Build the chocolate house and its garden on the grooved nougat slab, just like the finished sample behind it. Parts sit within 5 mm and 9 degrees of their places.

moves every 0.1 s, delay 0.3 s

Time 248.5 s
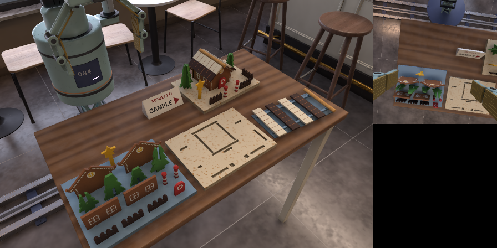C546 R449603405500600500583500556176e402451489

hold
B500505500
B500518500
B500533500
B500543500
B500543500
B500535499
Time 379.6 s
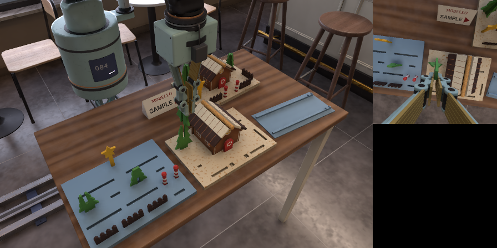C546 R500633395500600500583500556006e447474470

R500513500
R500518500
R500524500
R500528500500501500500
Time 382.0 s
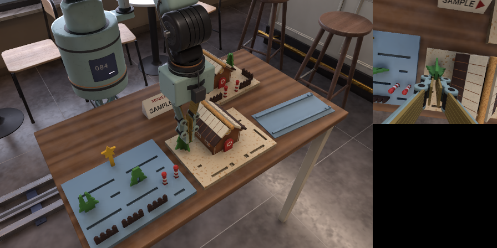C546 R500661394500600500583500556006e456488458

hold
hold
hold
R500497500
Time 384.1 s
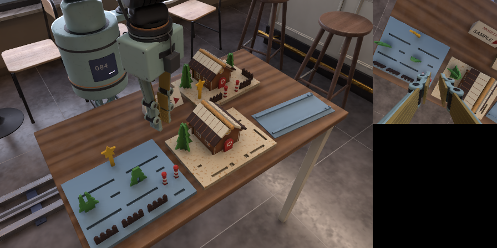C546 R480631380501600501553499585023e435475462

R472500479499481501500
R472500479499481501500
R473501480499481500500
R473502479499482500500
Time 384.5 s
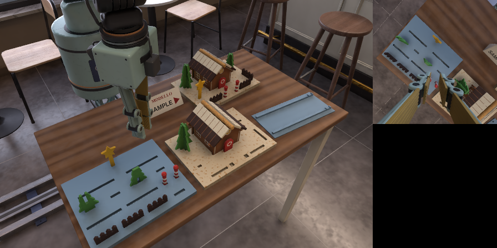C546 R468630371500600500528499596023e430477458

R472503479499481501500
R473504479499481501500
R473506480499481501500
R473509480500482501500
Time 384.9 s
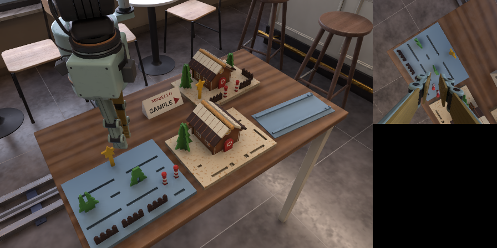C546 R457631363501600500501500600023e424479453

R474512480500482501500
R475514481499481500500
R475521482499481500500
R476527482499482500500
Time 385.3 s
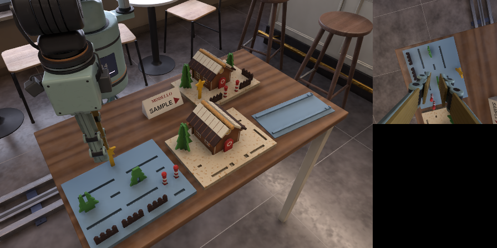C546 R446634354500600501474499596023e419483446

R482532485499486500500
R487532491498490501500
R493527495498494501500
R497521498
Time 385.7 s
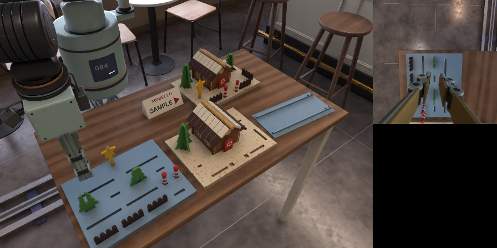C546 R436643347501600502449499586023e414490438

R499512499
R500507500499500500500
R500503500
hold
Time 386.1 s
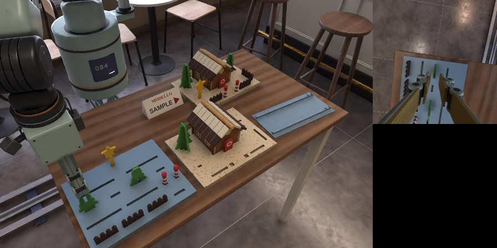C546 R433653345500600501443499582023e414494434

hold
hold
R500501500
R500504500
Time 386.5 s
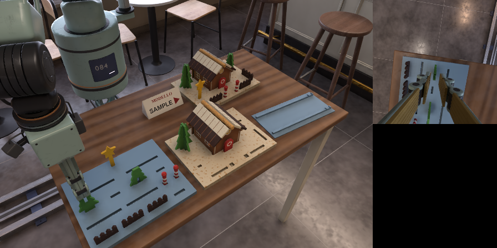C546 R433654345500600500443500582023e415494434

R500510501
R501516501
R501521500
R500523499
R499521500
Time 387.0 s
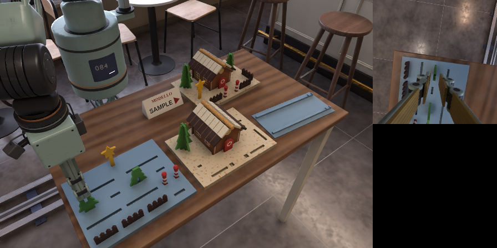C546 R433657345500600500443500582023e415496432

R500516501
R500510500
R500506500
R500504500
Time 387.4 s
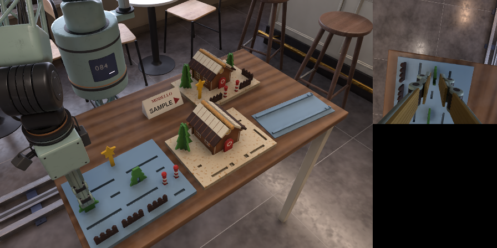C546 R433666345500600501443500582023e416500429

hold
hold
R500500500500500500484
hold
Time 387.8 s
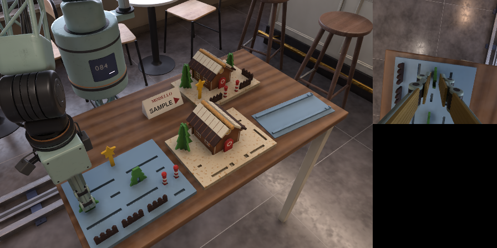C546 R433668345500600500443500582023e416501428

hold
hold
hold
hold
hold
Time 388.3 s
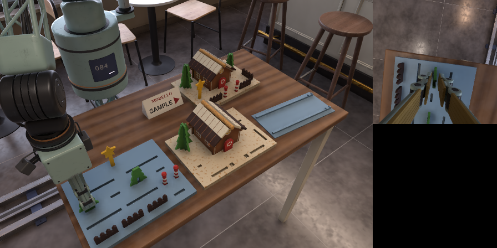C546 R433668345500600500443500582006e416501428

R500500500499500500497
hold
hold
hold
hold
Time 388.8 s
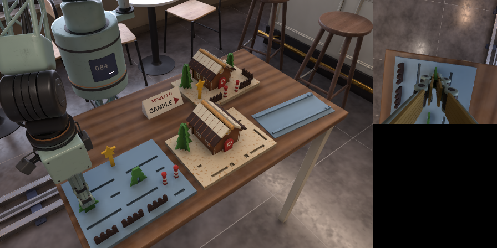C546 R433668345500600499443501582006e416501428

hold
R500496500
R500491500
R500482500
R501476501
R505472504
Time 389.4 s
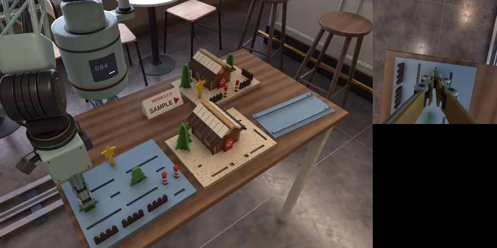C546 R433667345500600499443501582005e416500429

R512471509
R523469516500500501500
R532468525
R539471531499500501500
